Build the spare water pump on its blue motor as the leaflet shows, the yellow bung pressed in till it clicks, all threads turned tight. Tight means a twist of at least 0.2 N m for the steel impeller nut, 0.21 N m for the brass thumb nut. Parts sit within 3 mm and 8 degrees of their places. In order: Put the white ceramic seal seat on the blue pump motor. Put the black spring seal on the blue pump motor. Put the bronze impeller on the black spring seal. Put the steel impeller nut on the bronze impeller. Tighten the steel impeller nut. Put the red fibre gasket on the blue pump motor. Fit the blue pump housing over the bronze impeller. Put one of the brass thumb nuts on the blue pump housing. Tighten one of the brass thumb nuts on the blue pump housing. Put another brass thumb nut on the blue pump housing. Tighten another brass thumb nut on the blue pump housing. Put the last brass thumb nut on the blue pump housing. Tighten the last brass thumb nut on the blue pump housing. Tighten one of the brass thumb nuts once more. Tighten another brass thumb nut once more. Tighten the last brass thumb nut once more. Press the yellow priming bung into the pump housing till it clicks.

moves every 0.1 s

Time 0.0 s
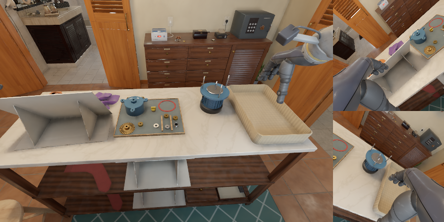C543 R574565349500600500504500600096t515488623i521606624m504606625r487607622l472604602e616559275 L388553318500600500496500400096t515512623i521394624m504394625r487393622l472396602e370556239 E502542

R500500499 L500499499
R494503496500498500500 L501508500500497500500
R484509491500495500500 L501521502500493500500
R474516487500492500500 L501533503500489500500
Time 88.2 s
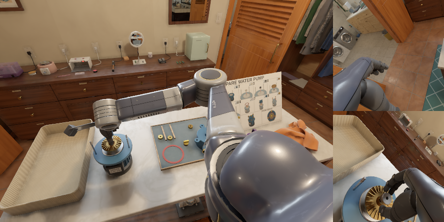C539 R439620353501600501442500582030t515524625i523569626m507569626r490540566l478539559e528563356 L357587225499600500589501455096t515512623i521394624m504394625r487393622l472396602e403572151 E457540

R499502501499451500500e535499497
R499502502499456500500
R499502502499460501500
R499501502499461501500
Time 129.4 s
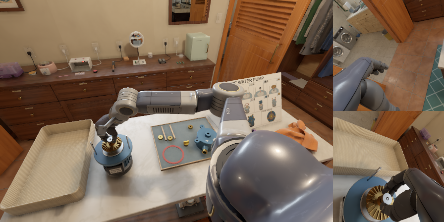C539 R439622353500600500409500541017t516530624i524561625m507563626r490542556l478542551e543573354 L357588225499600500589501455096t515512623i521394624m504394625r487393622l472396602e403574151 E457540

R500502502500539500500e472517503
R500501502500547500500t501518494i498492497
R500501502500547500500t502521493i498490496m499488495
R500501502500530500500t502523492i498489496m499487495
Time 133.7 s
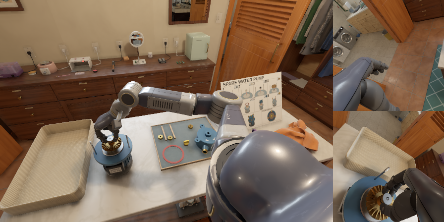C539 R439620353500600501400500502018t515529624i524561625m506562625r490540565l479540558e543579353 L357587225499600500589501455096t515512623i521394624m504394625r487393622l472396602e403572151 E457540

Rt502524492m500491496r500500497l501501497
Ri498487496m500490496r500500497
Rt502523492r500500497l500500498
R500501503500508499500t502524491i497487495m499489495r500500497l500500498
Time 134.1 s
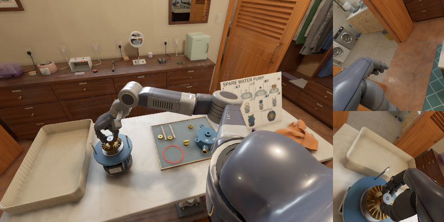C539 R439620353500600501400500504017t516530624i525560626m506562625r490540561l479540555e543579353 L357587225499600500589501455096t515512623i521394624m504394625r487393622l472396602e403572152 E457540

R500502503500524499500t501525491i497487495r500500497l500500498e498479504
R500502503500536500500t502526491i497486495l500501498
R500501504500540501500t505529489i497486495m500487494r500501497l500501498
R500501505500534501500t507531487i497485494m499484493l500501498
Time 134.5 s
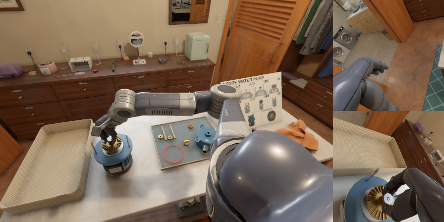C539 R439620353500600501415500552016t511531624i524558625m507564625r490541558l478541553e541574355 L357587225499600500589501455096t515512623i521394624m504394625r487393622l472396602e403572152 E457540

R500501505500518500500t509530487i497486494l500501498
Rr499501499
R501501504500501500500
hold
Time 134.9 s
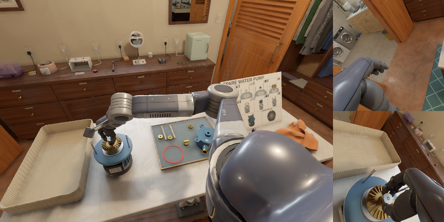C539 R439620353499600501420499560015t511531623i525559625m505563625r490542556l478542551e539574355 L357587225499600500589501455096t515512623i521394624m504394625r487393622l472396602e403572152 E457540

hold
R500501504499516499500
R500501504499529499500t510530488i496485494r500501499e470489505
R500501504500521500500
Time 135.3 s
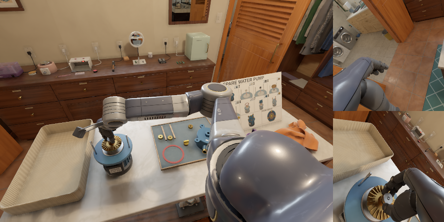C539 R439621353500600500437500578014t510531623i524558625m505563625r490542556l478542551e535574356 L357587225499600500589501455096t515512623i521394624m504394625r487393622l472396602e403572152 E457540

R501501504501508500500
Rt512530487
hold
R501501505499503499500
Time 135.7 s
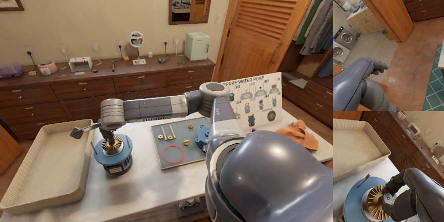C539 R439620353499600501439499580015t511531623i524558625m505563625r490543556l478542551e533573356 L357587225499600500589501455096t515512623i521394624m504394625r487393622l472396602e403572152 E457540

R501502505499515499500
R501502504500524499500t513530487
R501501504500518499500
R502501504500508499500
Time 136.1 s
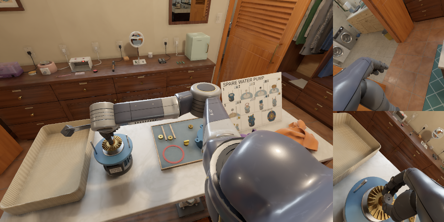C539 R439620353500600501460499591015t511531623i524558625m505563625r490543556l478542551e527574356 L357587225500600500589500455096t515512623i521394624m504394625r487393622l472396602e403572152 E457540

Rt514530487m500483492
hold
R502502504499503500500
R502502504499513500500e480493500
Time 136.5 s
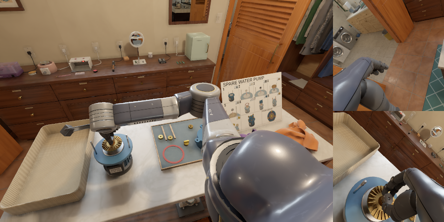C539 R439620353499600501463499593015t511531624i524558625m504563625r490543556l478542551e526574356 L357587225499600500589501455096t515512623i521394624m504394625r487393622l472396602e403572152 E457540

R502502504500521499500e469491499
R502502504500516499500
Rt515531487i497485494
R503502504499503499500
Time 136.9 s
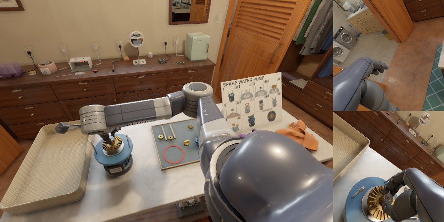C539 R439621353499600501479499598015t512531624i525557625m504563625r490543556l478542551e521573356 L357587225500600500589500455096t515512623i521394624m504394625r487393622l472396602e404572152 E457540

hold
R501502503500500500500t512532486i495483493m501481491
Rt493522490i496487495m501484493
Ri497487495m501486494
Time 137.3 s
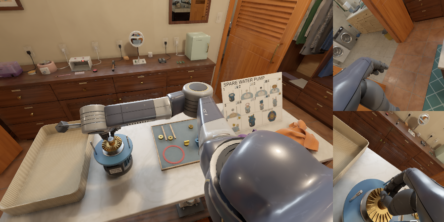C540 R438620354498600502480498598000t528550618i523556625m505557623r490543556l478542551e521573355 L357587224500600500589500455096t515512623i521394624m504394625r487393622l472396602e404572151 E457540

Ri498485494
Rt491513494i497484493m500487494
R503503496t494513494i497483493
Rt493509496i498486495m500490495r500500501l500499501
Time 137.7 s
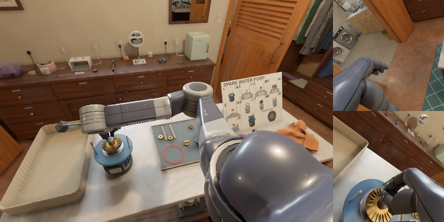C540 R439620354498600502480497598000t529551618i525556625m506557624r490543556l478542551e521573355 L357587224500600500589500455096t515512623i521394624m504394625r487393622l472396602e404573151 E457540

R504503497498500498500t492493502i499498499m500499498r500499502
R503503497498501498500t490477505i499509500m500509500r500498505l501497505
R503503497t490472506i499514501m500512501r500498508l501498505
Rt488468507i500512501m500511502r500499507
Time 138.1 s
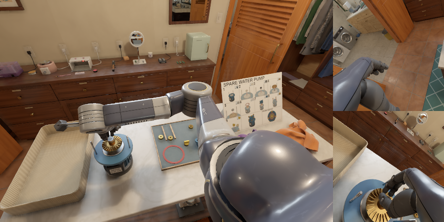C539 R439619354499600502482498598015t527537621i524567626m506567625r490540563l479539556e520573355 L357587224500600500589500455096t515512623i521394624m504394625r487393622l472396602e404573151 E457540

Rt486468506m500505501
Rt486485501i500501500m500501500r500500502l500500502
Rt496502500
Rt501508500
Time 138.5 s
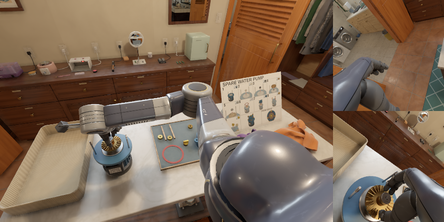C539 R439620353500600501481499598037t513518624i524570626m506569625r490540566l478539558e520573355 L357587225499600500589501455096t515512623i521394624m504394625r487393622l472396602e403572151 E457540

Rt503508500i500499499l501500502
hold
hold
Rt500501500
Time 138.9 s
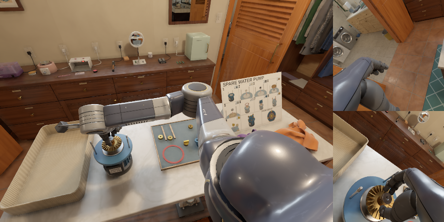C539 R439620353500600501481499598031t515524624i523569625m506569625r490540566l479539560e520573355 L357587225499600500589501455096t515512623i521394624m504394625r487393622l472396602e403572152 E457540

hold
hold
R499502502499488500500
R499502502499470500500e522493502
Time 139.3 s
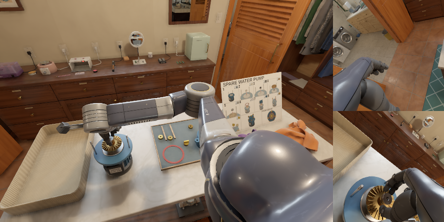C539 R439620353500600500468500595030t515524624i524569625m506569625r490540566l479539560e522573356 L357587225500600500589500455096t515512623i521394624m504394625r487393622l472396602e403572151 E457540

R501502502500458500500
R501502502500455500500
R500502502500455500500e528496497
R499502502499456500500
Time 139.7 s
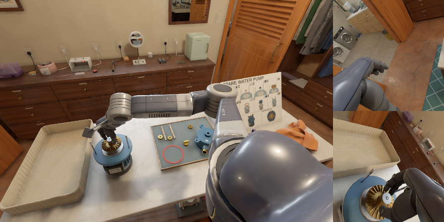C539 R439621353501600501416500555030t515524624i524569625m506569625r490540566l479539560e538574355 L356587225499600500589501455096t515512623i521394624m504394625r487393622l472396602e403573151 E457540

R499503502499458500500e514492498
R499502502499459500500
R499501502500465501500
R499501502499480501500e498500501
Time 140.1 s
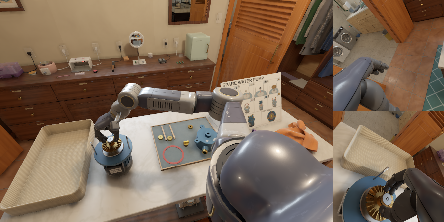C539 R439621353500600501400500503030t515524624i524569625m506569625r490540566l479539560e543576354 L357588225499600500589501455096t515512623i521394624m504394625r487393622l472396602e403573151 E457540

hold
hold
Rt500505500i500495500m500495500
R500502503
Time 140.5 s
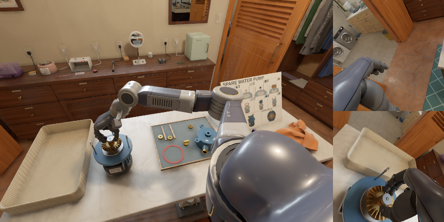C539 R439620353500600500400500501025t515526624i524566625m506567625r490540566l479539560e543576354 L357587225499600500589501455096t515512623i521394624m504394625r487393622l472396602e403572151 E457540

Rt500505500i500495500m500495500
Rt500499500i500495500m500495500
Ri500495500m500495500
Rt500502500i500499500m500499500
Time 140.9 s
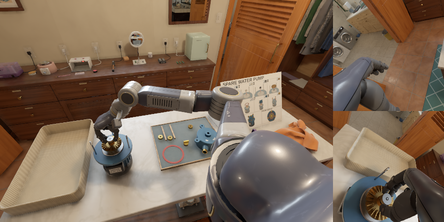C539 R439620353500600500400500501021t515526625i524561626m506562626r490540566l479539560e543576354 L357587225499600500589501455096t515512623i521394624m504394625r487393622l472396602e403573151 E457540

Rt501516496i499495498m500495497r500500499l500500498
Rt503528491i498490496m500490495r500500497
Rt504533486i498486494m499486493l501500497
Rt503531487m499485493r500500497
